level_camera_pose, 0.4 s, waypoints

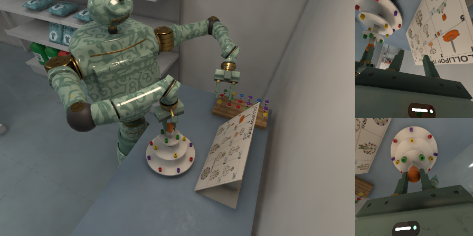R -27 645 531, 0 100 -1, -89 0 -47, 30. L 219 607 678, -15 68 -72, 98 1 -19, 50. Base. Camera 892, 1 74 67, 100 -1 0
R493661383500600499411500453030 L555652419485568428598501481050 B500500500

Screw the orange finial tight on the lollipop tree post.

R493661383499600500407499536001 L555652419484568428598501480050
